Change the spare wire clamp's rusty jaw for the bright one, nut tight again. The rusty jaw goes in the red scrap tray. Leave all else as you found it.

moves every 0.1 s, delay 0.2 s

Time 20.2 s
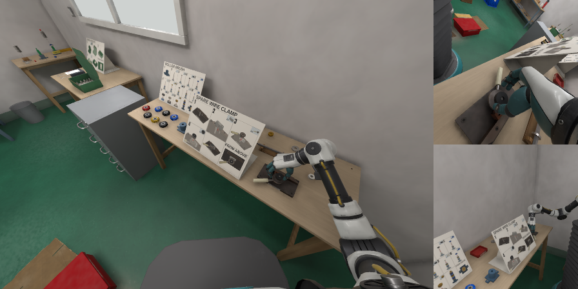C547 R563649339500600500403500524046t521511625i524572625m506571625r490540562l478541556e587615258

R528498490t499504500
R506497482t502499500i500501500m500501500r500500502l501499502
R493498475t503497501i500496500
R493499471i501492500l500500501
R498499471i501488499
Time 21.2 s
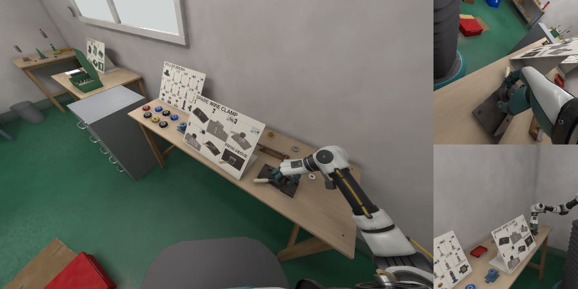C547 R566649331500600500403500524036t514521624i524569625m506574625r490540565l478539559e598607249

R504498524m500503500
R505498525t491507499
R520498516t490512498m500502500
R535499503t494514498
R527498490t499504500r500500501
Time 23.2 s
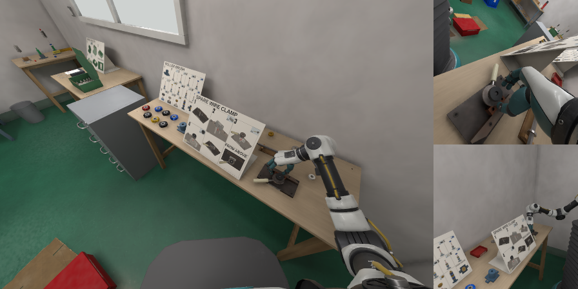C547 R568648342500600500403500524037t513520624i524573625m506573625r490540566l479539560e586615261

R493498476t503497501i500496500
R494499471i501492500
R498499471i501489499
R497500476i500488499
R481500493i499494499m501489498
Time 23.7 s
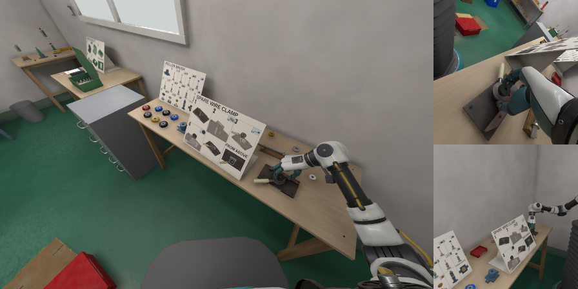C547 R570648333500600501403499524043t514521624i524578626m505580626r490540566l479539560e597609252

R466499511i499501500m500487498
R474498521
R495498522i500504500m500500501
R504498524m500503501
R505499525t491508499
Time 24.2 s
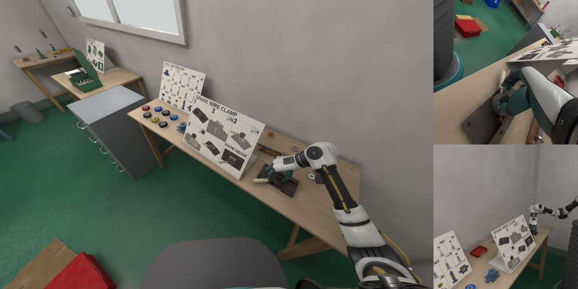C547 R562648335500600500403500524040t521516625i523571625m506570625r490540566l479539560e590614254

R520499517t490512499
R535499504t494514499
R528498490t499504500
R505498481t502499500
R492498475t503497500i501497500
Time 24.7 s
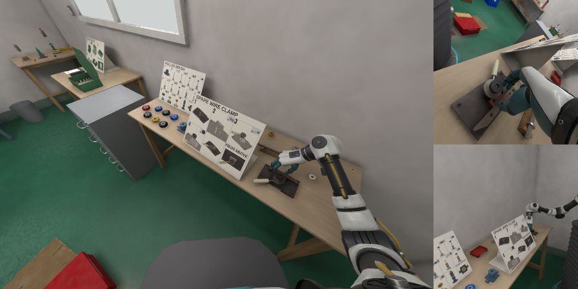C547 R572648341500600500403500524034t512524624i523573625m506573626r490540566l479539560e589612261

R493498471i502493500
R498499471i501489500
R498500476i500489499
R481500493i500495499m501489497
R466499511i500501500m500487497
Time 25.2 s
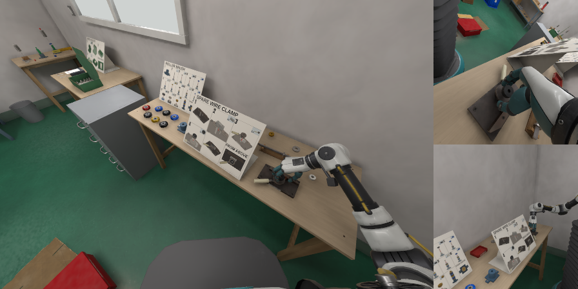C547 R570648331500600501403500524041t515521624i524572626m506583627r490540566l479539560e599607250

R473498522
R494498523i500503500m500500501
R504498525i500502500m500503501
R506499525t490506500i500501500
R521499517t488512499
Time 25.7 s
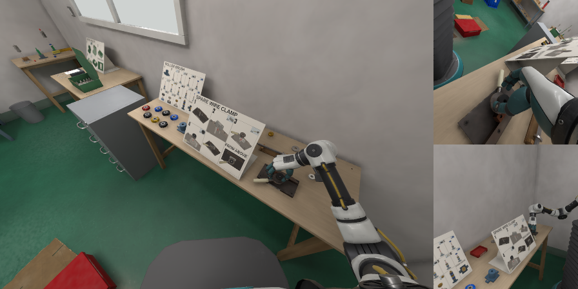C547 R563648337500600499403500524043t524514625i524572625m506571625r490540566l479539560e589614256

R535499504t492514498
R527498490t499504499
R506498483t503499500
R495498485
Rt502498501i501493500
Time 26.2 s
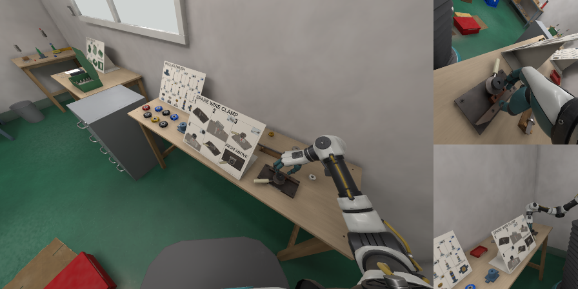C547 R573648340500600501403500524036t512524624i523577626m506573625r490540566l479539560e591610259

R499499495i501490499
Ri501488499
Ri501486498
Ri501485498
Ri500484498
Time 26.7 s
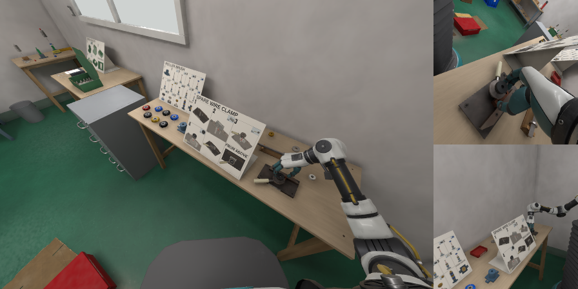C547 R571648338499600501403499524041t515521625i524581626m506573625r490540566l479539560e594610256

R501499491i499483497
R499499482i499482497
R500499475i499481497
R502499472i498480497
R491499484i497485497m500492499
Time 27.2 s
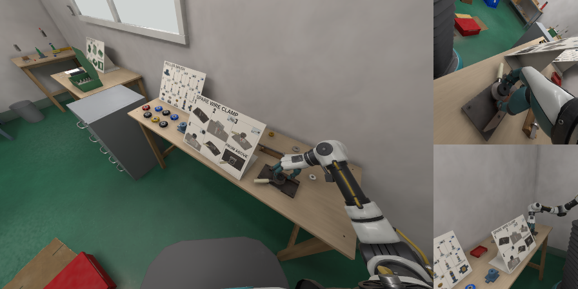C547 R570648334499600501403499524041t515521625i525576626m506578626r490540566l479539560e596609254

R470500503i499499500m500487498
R467499518i500510502m500488498
R485498522i501513503m500497500
R502498523m500502500
R503498526
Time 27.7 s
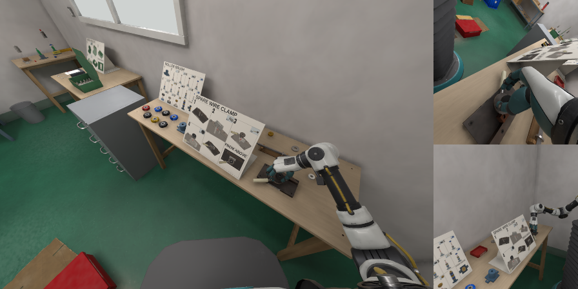C547 R562648334500600500403500524036t518517625i523566624m506570625r490540566l479539560e591613253

R512498522t490509498
R530499511t491514498
R534498496t496511498
R516498485t500501500
R497498479t502498501
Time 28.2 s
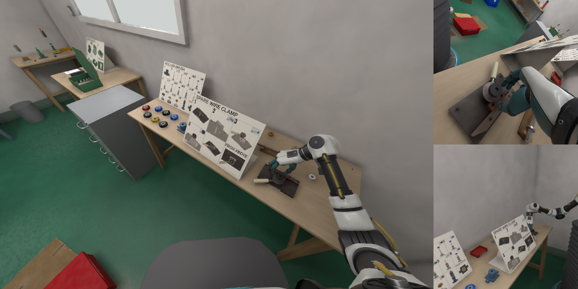C547 R571648341500600500403500524035t513522624i524572626m506573625r490540566l479539560e588613261

R491499473t503497501i501496499
R495499471i501491498
R500499471t501499500i501489498m500499500
R491499483i500491498m501492499
R471500503i500499500m500489498
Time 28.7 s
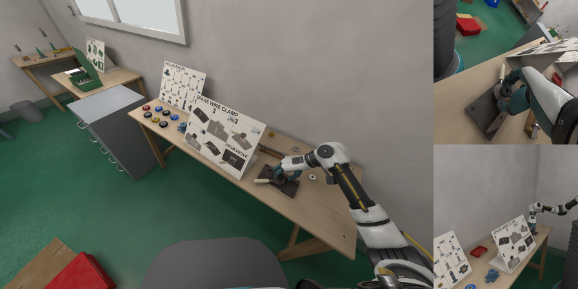C547 R570647332500600501403500524041t515521624i524574625m506581626r490540566l479539560e598608251

R467499519i500502501m499490498
R485498523i500503501m500498500
R502498523m500501501
R503498526t493506500
R510499520t493511499m500502500
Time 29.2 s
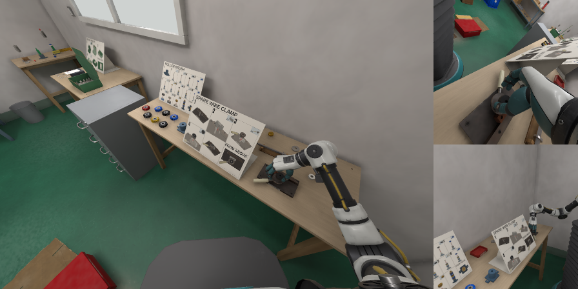C547 R563647336500600500403500524043t521514625i524572625m506571625r490540566l479539560e590614255

R530499509500500500500t497513499
R534498495t500506499
R516497485t502500500
R497498481t502497500
R494499481
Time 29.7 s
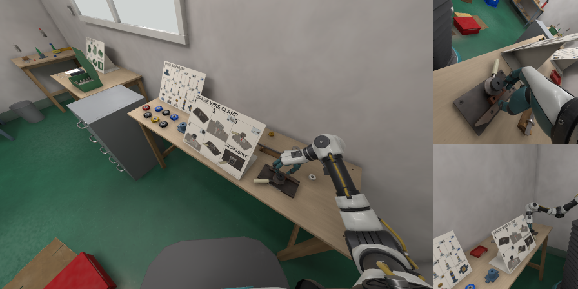C547 R573647341500600500403500524035t513524624i524575625m506573625r490540566l479539560e591611260

R492500487i500491499
R488500496i500489499
R487500500i499489499m500497500
Ri499492499
R496498500
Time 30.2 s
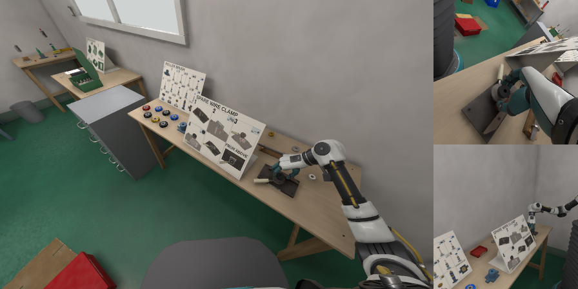C547 R568648336500600500403500524038t515521624i524573625m506574625r490540566l479539560e594610255

Ri500499500
hold
Ri500501501
Ri500503501
Ri500503500
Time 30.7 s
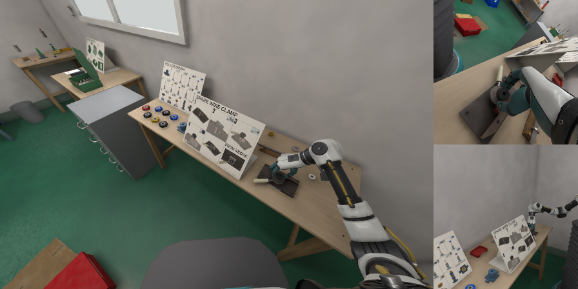C547 R567647336500600500403500524035t515521624i524569625m506572625r490540566l479539560e592612256

Rt500504501i500494500m500495500
Ri500494500
Rt500505500m500495500
Rt500501500i500500499m500495500
Rm500495500
Rm500497500
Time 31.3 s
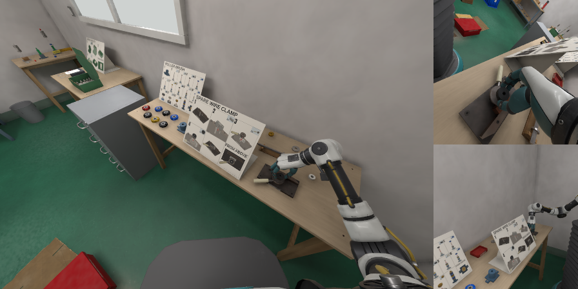C547 R567647336500600500403500524029t515523625i524567626m506567625r490540566l479539560e592612256

Rt501508499i499495500m500498499r500500499l500500499
Rt501513497i499493499m500497498r500500497l500500497
R499499499500498500500i499493499m500496498
R499498499500493500500t501512497i499493498m500495498r500500497l501500497
R499497500500488500500i499492498m500494498r500500497l501500498
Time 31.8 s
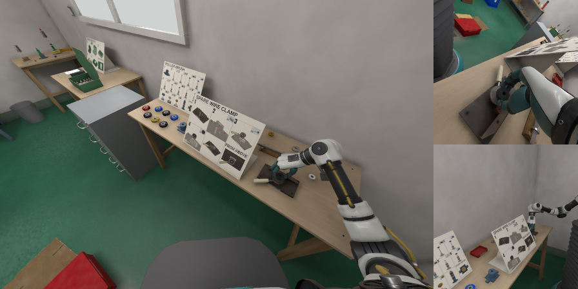C547 R567647336500600500403500524027t515524625i524567626m506566625r490540564l479539558e592612256

R499496500500486500500t501512497l500500498
R499496500500487500500r500500497l500500498
R499496499500491500500t501513497r500500497l500500498
Rm500494498l500501498
Rr499501497l500501498
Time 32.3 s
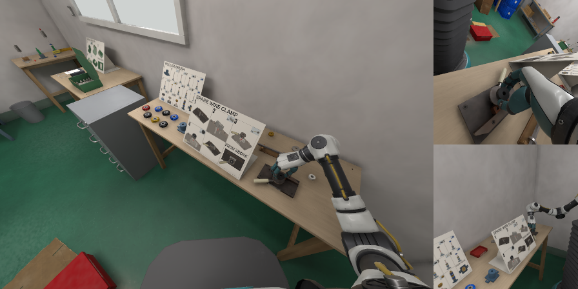C547 R567647336500600500400500505027t515525624i524567626m506565625r491540560l479539554e589613260

Ri499492498l500501498
Rt501514497m500493498
R499495500r500501499l500501499
R499489500i499491498r500502499
R502485498t502515497m499493497
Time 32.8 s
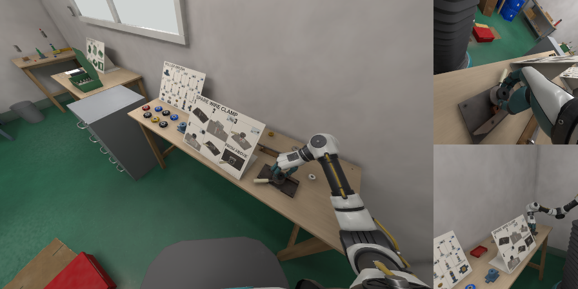C547 R567646336500600500400500503026t515525624i524567626m506565625r490541557l479541552e588613262

R507485496
R519490493t502516496i498492498r500501499
R533495489500499500500
R545499486
R551500484500499500500
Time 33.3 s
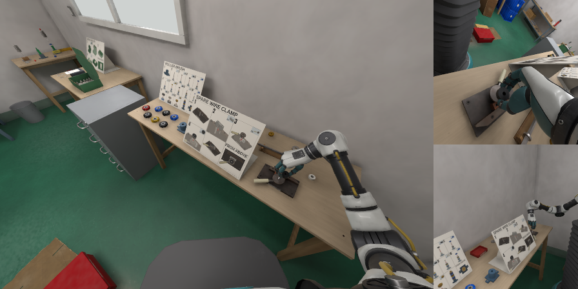C547 R572641335500600500400500503026t515525625i524566626m506565625r490543556l478541551e593609261

R553500483500498500500
R554500483
R549503484
R541507486500499499500
R527515491
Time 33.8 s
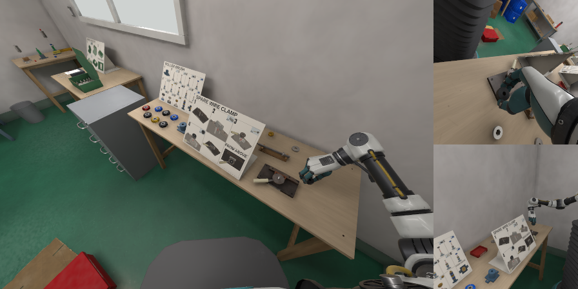C547 R597642327500600500400500500026t515525625i524566626m506565625r490543556l478541551e607594254

R514524495
R504529498
R500530499
R499523499
R498516499
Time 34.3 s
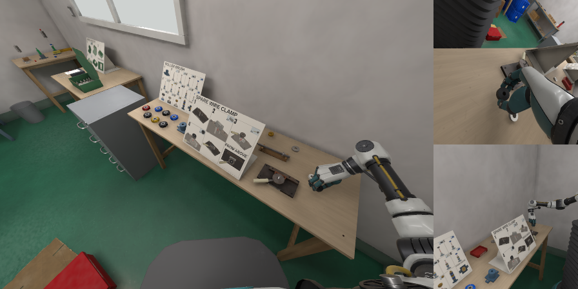C547 R608653324500600500400500499026t515525625i524566626m506565625r490543556l478541551e606595254

R499507499
hold
hold
Rt501515497
Rt500507499i499496499m500497499
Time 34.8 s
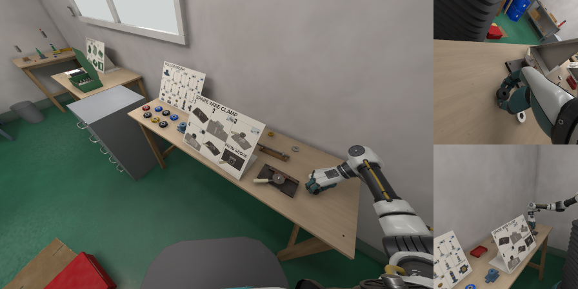C547 R607659324500600500400500499026t515525625i524566626m506565625r490543556l478541551e603599255

Rt500499500i500501500m500501500
R499499499500499500500t500498500i500503500m500503500
R499497500t500496500i500504500m500504500
R499488500t500489500i500512500m500513500r500498502l500499502
R499477499t500483500i500518500m500519500r500499503l500499503
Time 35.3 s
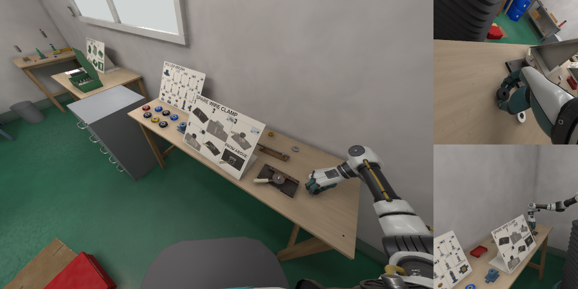C547 R607659324500600500400500499030t515522625i524568626m505567625r490543556l478541551e603599255

R498466499500501500500t500488500i500514500r500498507l500499503
R494462500501502500500m501508500l501499506
R483466504501504500500r500499503
R470475507500507500500r500500502
R455485512500511500500r500500502l500500502
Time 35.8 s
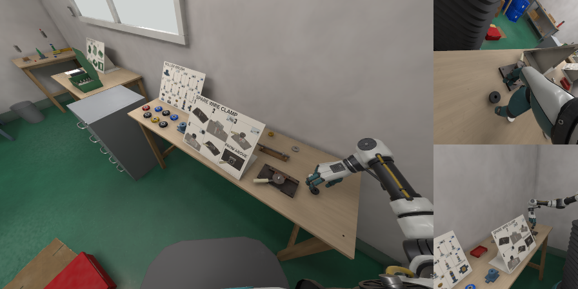C547 R606647325501600500400501500063t515508625i524586626m506586625r490540562l479540556e607593253

R446492515500513499500
R442496516501514499500r500500502
R442496516501514500500r500500502
R446497514501513500500
R453500513501511500500
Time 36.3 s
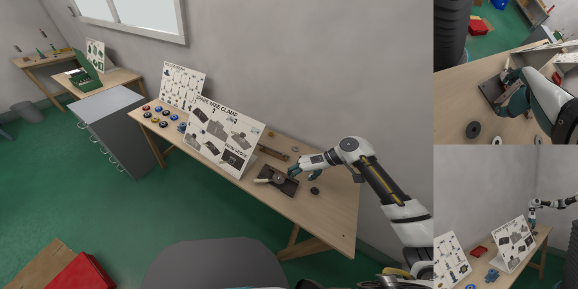C547 R583642331502600500402502520063t514507625i524586626m506586625r490540565l479540559e607595250

R468507509500508500500
R482514504500504500500
R493520501
R498523500
R500520499
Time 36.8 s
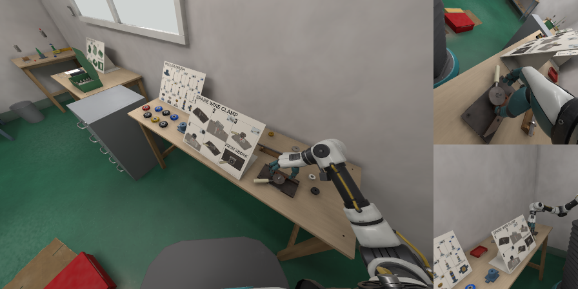C547 R567645336502600500406502533063t515507625i524586626m506586625r490540566l479540559e595610253

R499515499
R499507499
hold
hold
hold
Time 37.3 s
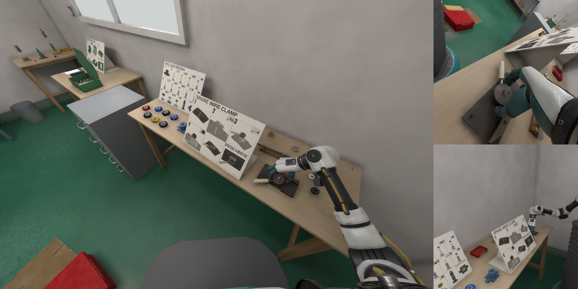C547 R567653336502600501406502533063t515507625i524585626m506586625r490540566l479540559e590614252

R499498499t500503500i500496500m500495500
R499497499
Rm500495500
R499498500t500503500i500496500m500495500
Rt500503500i500495500m500495500
Rm500495500
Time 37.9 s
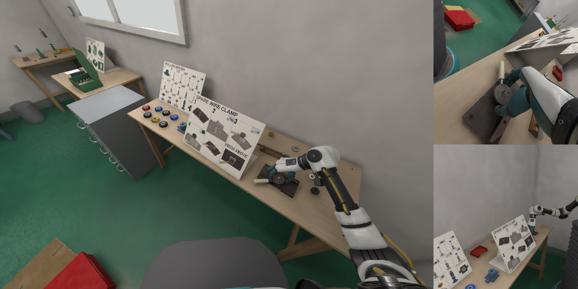C547 R567653336502600500406502533056t515510625i524581626m506581625r490540566l479540559e591614252

Rt500504500i500495500m500499500
Ri500497500
Rt500500499i500499499m500499499
Rt501510499i499494499m500493499r500500499l500500499
Rt502521496i499488498m499488497r500500497l500500497
R499498499500499499500t502529494i499484497m499484496l501500497
Rr500500497
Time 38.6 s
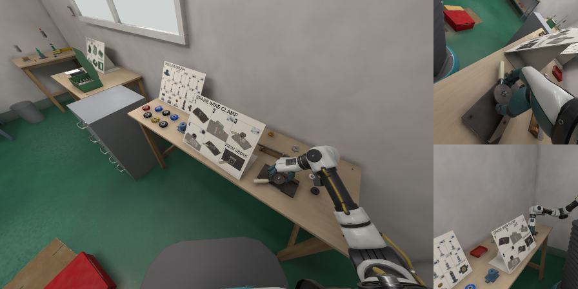C547 R567653336502600501406502533048t515514624i524578625m506577625r490540566l478540559e590614252

Rt502529493i498483496m500484495r500500497l501501498
Ri498483497l500500498
Rr500500497l500500498
Ri498484497r500500497l500500498
hold
Rt501529493r500501497l500501498
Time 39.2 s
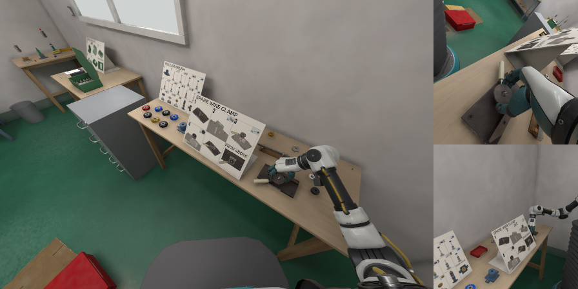C547 R567653336503600500405502532045t515515624i525576625m505576625r490540561l479540555e590614252

R500494499
R500486499
R500476500r499501499l500501499
R500468500
R500467499
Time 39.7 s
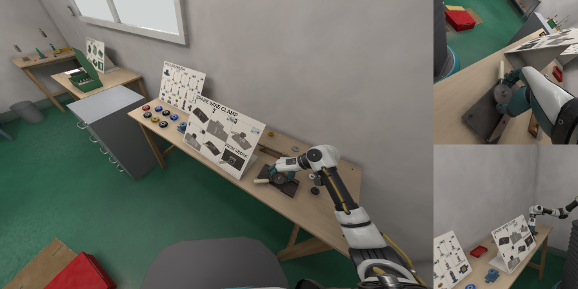C547 R567652336502600500405502532045t515516624i525576625m505576625r491541557l479541552e591614252

R499469499r500502499l500500499
R499473500
R500476501500501501500
R508483505500504501500
R520491512500509501500
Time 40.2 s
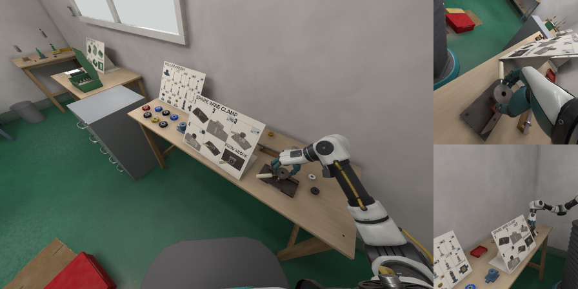C547 R567638336503600501405503532045t514515624i525576625m505576625r490543556l478542551e597607254

R534498520499514501500
R544501525499517502500
R548502528499519502500
R549502529499520502500
R544505526499519501500
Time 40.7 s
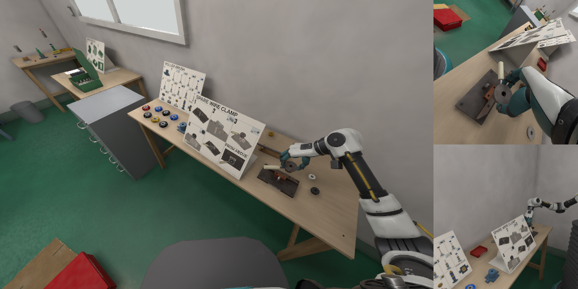C547 R579635343501600499412501548045t514515624i525576625m505576625r490543556l478542551e601601257

R535511520499515501500
R522522512500510500500t503529493i497483496m501484495
R511531506
R503533501
R499529499
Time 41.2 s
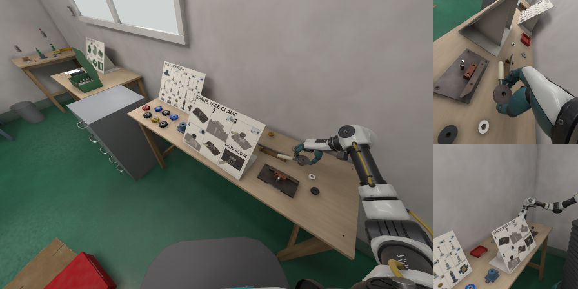C547 R598641354497600497429500570045t514515624i525576625m506576625r490543556l478542551e598601264

R499521499
R499514499
R499507499500501500500
hold
hold
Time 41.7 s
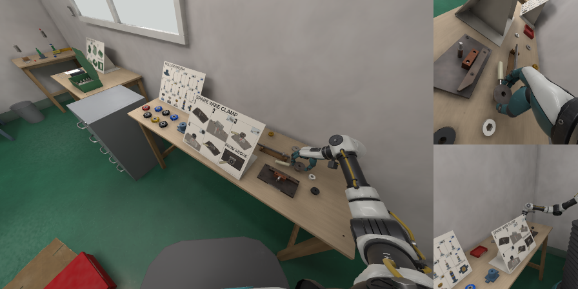C547 R600655355498600497429500571046t514515624i524576625m507575625r490543556l478542551e593606266

hold
hold
R499499499t503522496i498487498m500489497
Rt501508499i499496499m500496499
R499498499500499500500t500499500i500501500m500501500
